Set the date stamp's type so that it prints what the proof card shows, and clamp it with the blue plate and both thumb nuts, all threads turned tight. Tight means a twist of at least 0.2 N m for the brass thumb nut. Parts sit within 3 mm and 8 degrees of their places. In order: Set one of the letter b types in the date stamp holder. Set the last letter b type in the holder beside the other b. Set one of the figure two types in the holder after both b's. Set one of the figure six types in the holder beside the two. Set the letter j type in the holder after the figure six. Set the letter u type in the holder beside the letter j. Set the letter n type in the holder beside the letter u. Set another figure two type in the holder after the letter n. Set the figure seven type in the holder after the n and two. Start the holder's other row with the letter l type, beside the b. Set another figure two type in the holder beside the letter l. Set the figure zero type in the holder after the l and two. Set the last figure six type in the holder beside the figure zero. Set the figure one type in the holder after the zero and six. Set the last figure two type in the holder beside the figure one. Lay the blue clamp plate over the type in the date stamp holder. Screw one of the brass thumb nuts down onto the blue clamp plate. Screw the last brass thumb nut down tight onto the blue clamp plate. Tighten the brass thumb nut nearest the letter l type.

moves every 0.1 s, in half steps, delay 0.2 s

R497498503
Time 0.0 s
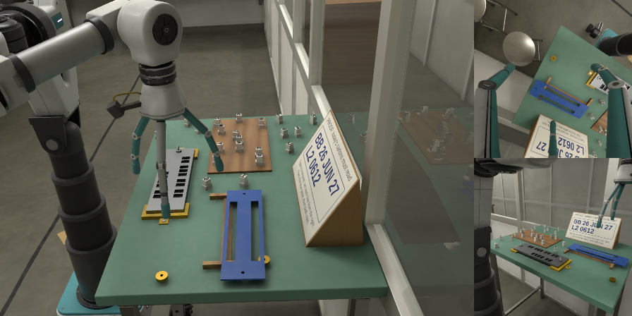C530 R463612422500600500501500600175t500404700i583548700m417548700e385555377

hold
Re493494499
Re490488499
Re490480499
R497500503e489474497
Re487468499
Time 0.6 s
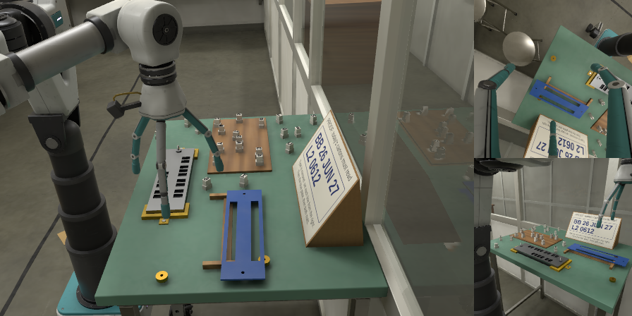C530 R463612422500600500501500600175t500404700i583548700m417548700e385554377

Re487462499
Re489460497
Re490458499
Re490458499
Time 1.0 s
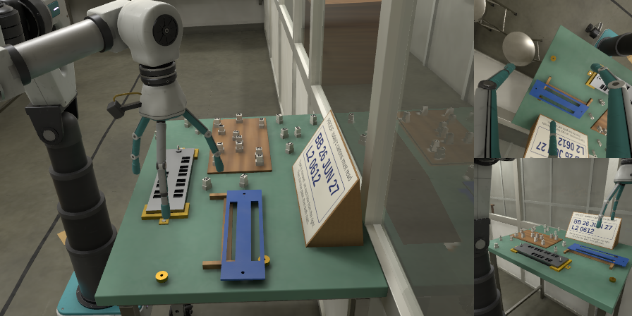C530 R463612422500600500501500600175t500404700i583548700m417548700e384549376

Re490458499
Re492458500
Re493458499
R497496503e493462499
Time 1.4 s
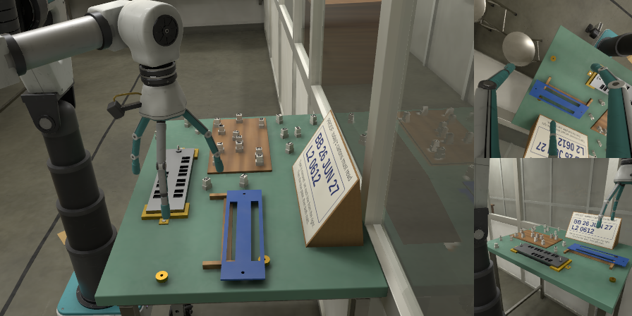C530 R463612422500600500501500600175t500404700i583548700m417548700e384541376

Re494468500
Re494476500
R499496501
hold
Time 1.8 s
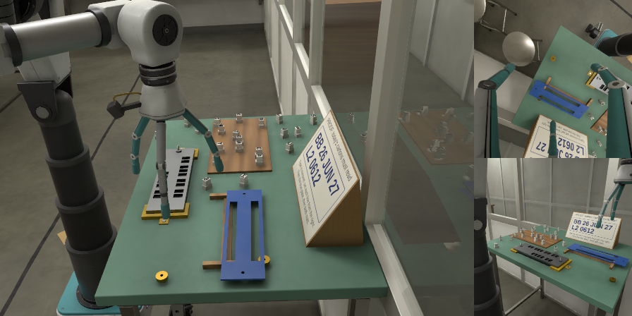C530 R463612422500600500501500600175t500404700i583548700m417548700e384535376

hold
hold
B498503505
B492512518
B485524534
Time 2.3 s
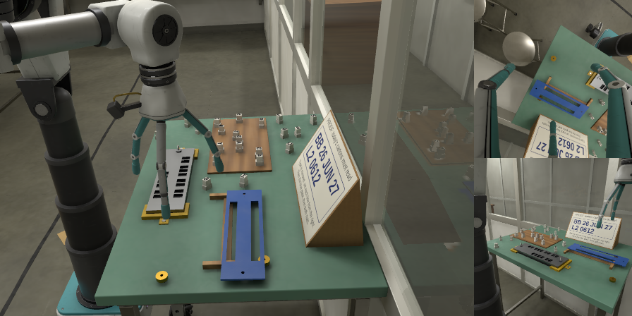C530 R463612422500600500501500600175t500404700i583548700m417548700e384533376

B478534548
B473541559
B470544565
B470544566
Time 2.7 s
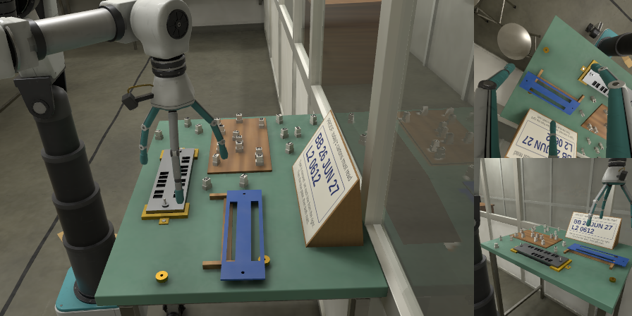C530 R466612439500600501491499600175t500404700i583548700m417548700e392533388

B473540561
B477532551
B483523537
B491512521
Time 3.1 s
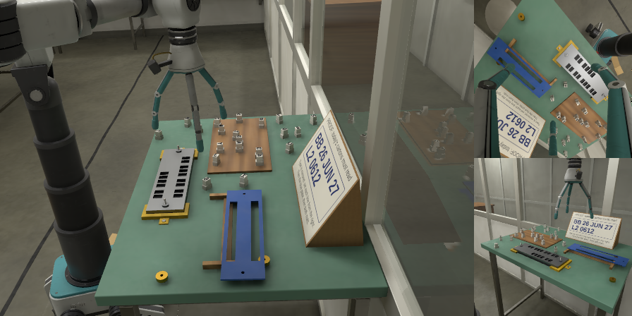C530 R466611477500600500474500597175t500404700i583548700m417548700e404533414

hold
hold
hold
hold
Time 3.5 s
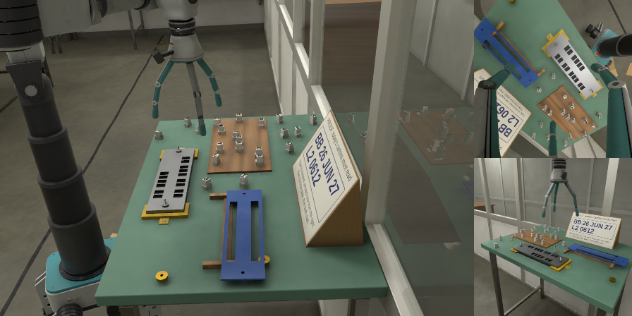C530 R464611495500600499465501594175t500404700i583548700m417548700e406533423

hold
hold
hold
hold
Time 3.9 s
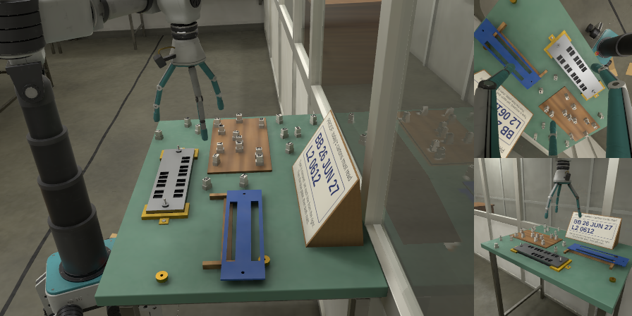C530 R465612492500600500466499594175t500404700i583548700m417548700e407533423

hold
hold
R506504517500506500500t500503500i498499500m502499500
R514514538500512500500t500508500i493496500m507496500
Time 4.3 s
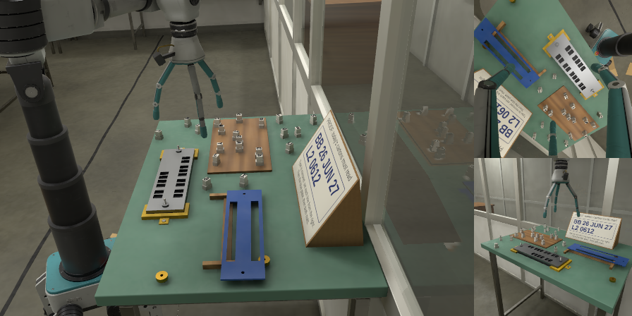C530 R465612494500600500465500594175t500404700i583548700m417548700e407533423

R529526569500520500500t500512500i490494500m510494500
R541538591500526500500t500511500i490495500m510495500
R551546612500534500500t500511500i491495500m509495500
R557552623499538499500t500511500i491495500m509495500
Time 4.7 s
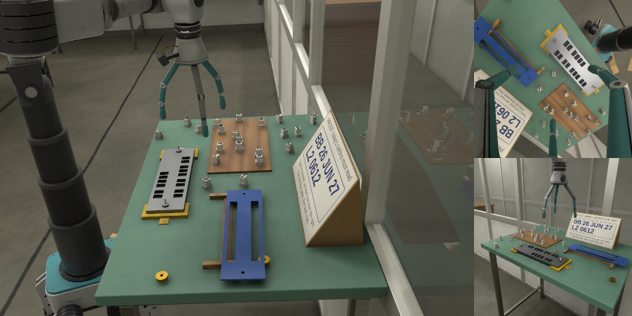C530 R467614499500600500471500596162t500413700i576544700m424544700e413535427

R559554630500540497500t500511500i491494500m509494500
R559554630500540497500t500511500i491494500m509494500e589538604
R559554630501540499500t500511500i491494500m509494500e581536610
R559554630501540499500t500511500i490495500m510495500
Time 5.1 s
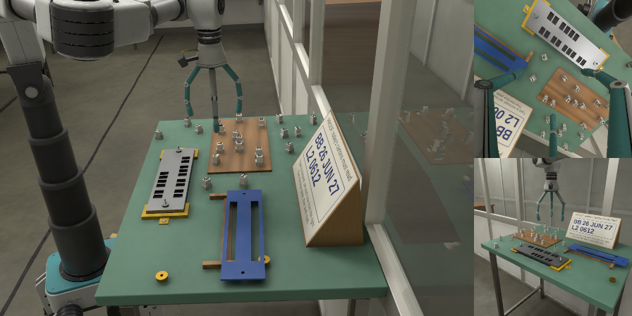C530 R478623520499600500493500600133t500428700i564537700m436537700e431542442

R557554631501540499500t500511500i490495500m510495500
R559554630500540497500t500511500i490495500m510495500
R559554630500540497500t500512500i490494500m510494500
R559554630500540497500t500512500i490494500m510494500
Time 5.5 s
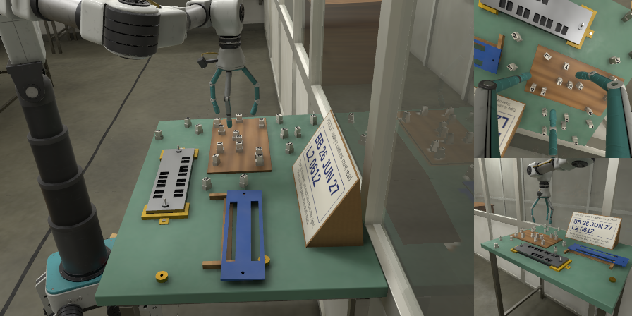C530 R489634543499600500518500598104t500443700i551530700m449530700e445548464

R559554630501540496500t500512500i490494500m510494500e528536642
R560552628501540496500t500512500i490494500m510494500e518530649
R554544617501536496500t500512500i489494500m511494500
R547536602500532497500t500513500i489494500m511494500
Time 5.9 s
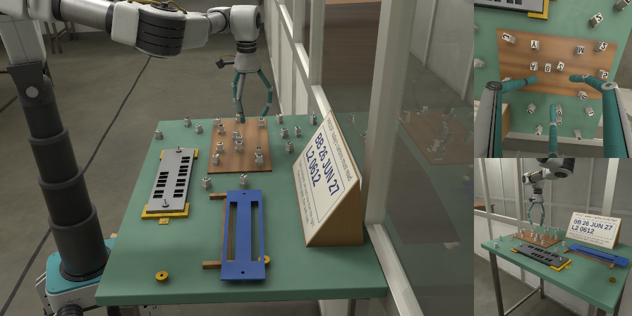C530 R498643563498600499539501592078t500457700i540523700m460523700e453556489

R535528577500524497500t500511500i489494500m511494500
R523524552500516497500t500506500i495497500m505497500
R511514527t500503500i495497500m505497500
R503506511503504497500t500504499i495497499m505497499
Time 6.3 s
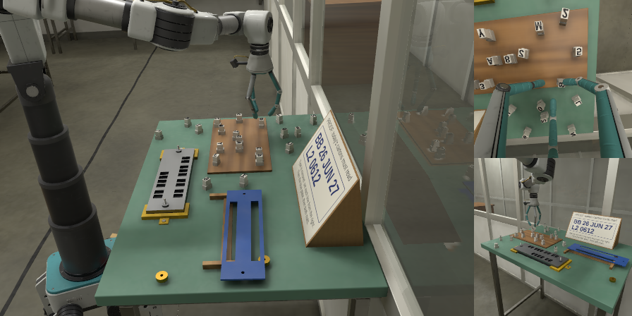C530 R509651585499600499559501580042t500475700i525515700m475515700e453560514

R499498501t500510497i488493496m512493496
Rt500501499i498498499m502498499
Rt500496501i503501501m497501501
Ri505503502m495503502
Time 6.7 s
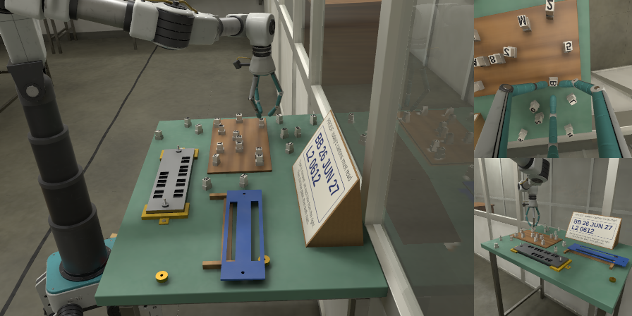C530 R511654589500600500563500578025t500482698i516510698m484510698e453561519

hold
R494496503
R493494504
hold
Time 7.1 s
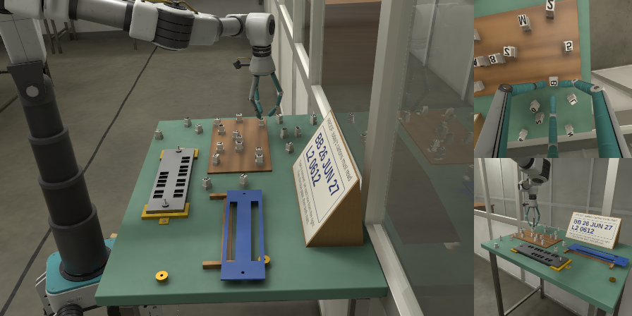C530 R511654588500600500563500578030t500478699i519511699m481511699e453561518

hold
hold
R499500501
R499516501
R499532501497498500500
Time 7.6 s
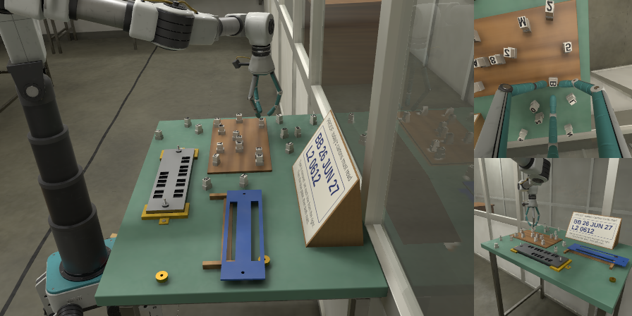C530 R510653589500600501563500578030t500478699i519511699m482511699e453561518

R497534503
R499524501t500503500i498499500m502499500
R497512503501500499500t500505500i496498500m504498500
R497506500t500505500
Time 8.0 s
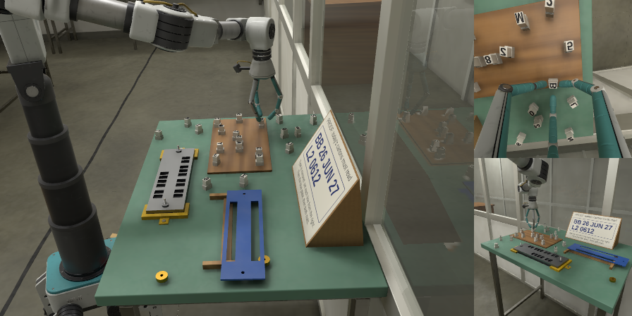C530 R510658589500600500562501578030t500478699i519511699m481511699e452563521

Rt500505500i496498500m504498500
Ri497498500m503498500
Rt500503499i496497499m504498499
Rt500508497i489493496m510494496
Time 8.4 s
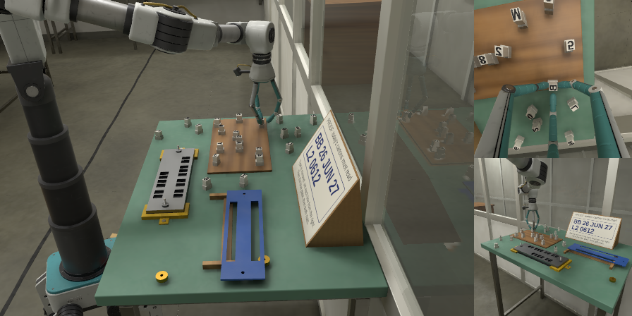C530 R510660589500600500562500578022t500483699i515509699m485509699e451564522

Rt500514494i483489492m515491493
R497496500m513492494
R497486500i485487493m510494496
R494470497500498500500i486486493m509495496
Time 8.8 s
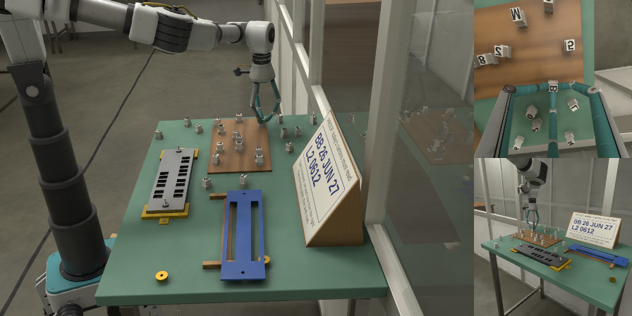C530 R511660589500600500562500578012t500486699i512509699m493504696e451564522

R485442483500492500500t500508498i492489496m504498499
R474424464499482501500e518462429
R457436432499468501500i492489496m504499499e515466393
R441462405499454501500t500509497i491488495m505498498e503476368
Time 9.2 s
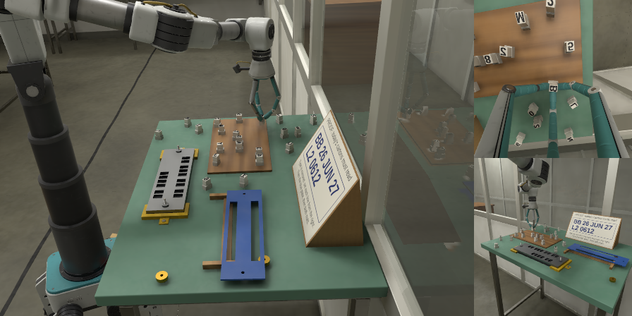C530 R510657589500600500561500579011t500486698i511509698m493504696e452562518

R425488382499444501500t500511496i489487494m507497497e490488353
R417494369499438501500t500512496i487486494m509496497e479486348
R414498364497434503500t500513495i486485493m509495496
R413498362497432503500t500513496
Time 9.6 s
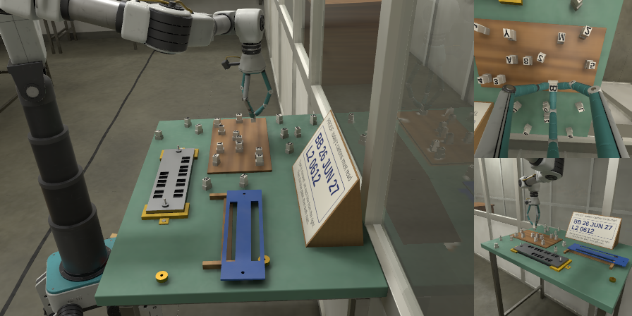C530 R501648573501600500539500592012t500486698i512508698m493504696e454557496

R411498364497432503500m508496497
R414496364497434503500
R413498362497434503500
R413498362497434503500
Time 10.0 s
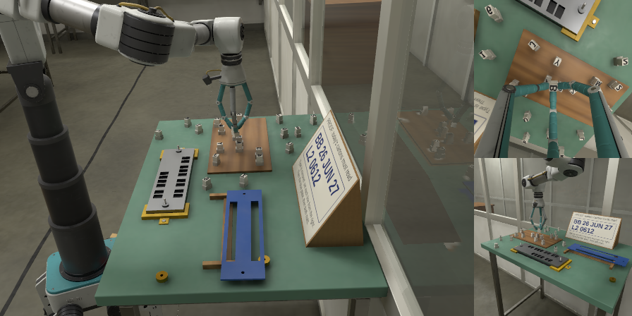C530 R487648548501600499499501600011t500486698i512508698m494504696e446554469

R411498364497432503500
R414496364497432503500i487484493
R414496364496432504500
R416498365497434503500
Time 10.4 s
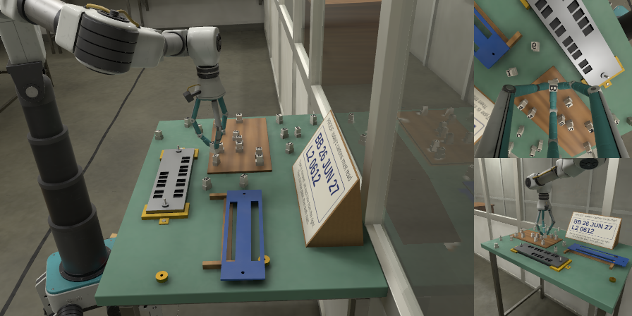C530 R473648527501600498464502593011t500486698i512508698m494504696e433549446

R420498378497440503500
R431500393497448503500
R448504421497460503500
R463512446497472503500
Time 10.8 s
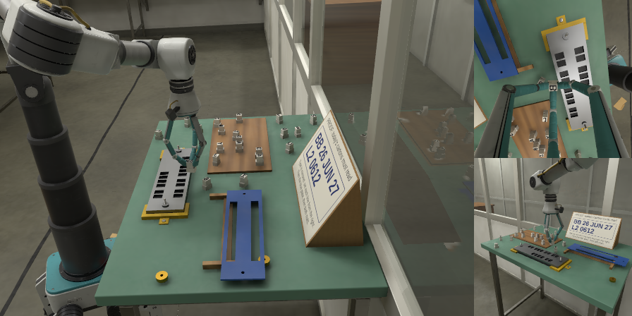C530 R459648502501600497429503571011t500486698i513507698m495504696e414542428

R481524474499484501500
R491532489m506496497
R496526499
hold
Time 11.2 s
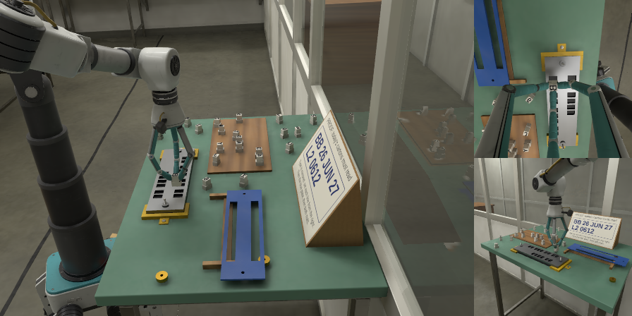C530 R450650487500600496414502551011t500486698i513507698m495504696e404538422

Ri486484493m506496498
hold
hold
R499500501
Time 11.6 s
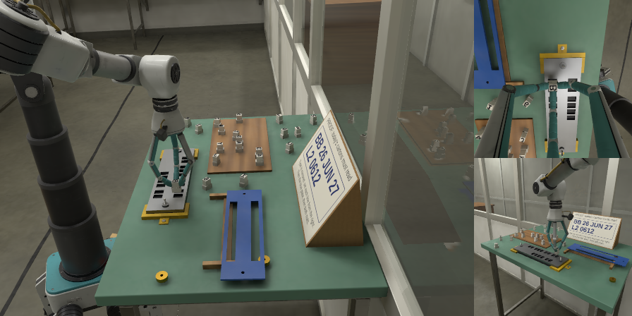C530 R450653487500600496414502551011t500486699i513507698m494503696e405539422

R499504501
R499508504499500501500
R499512504i485484492m505497498
R499512504500500503500
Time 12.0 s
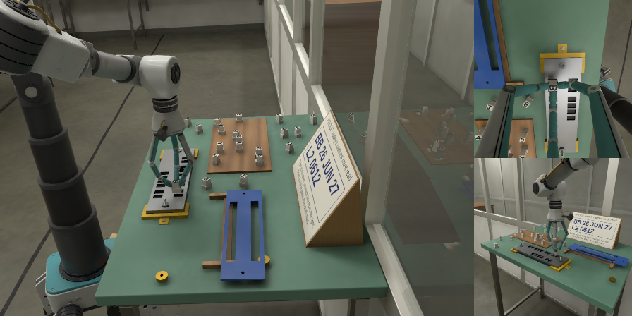C530 R450654487500600496414502551011t500486699i513507699m494503696e405539422

R499512501
R499510501500500500500
R497510500
R499510501
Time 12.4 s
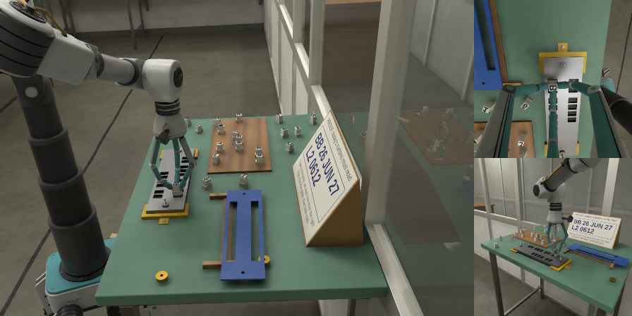C530 R450656487498600495414501551011t500486699i513507699m494503696e407540423

R497510500
hold
Ri486484492m504497498
hold
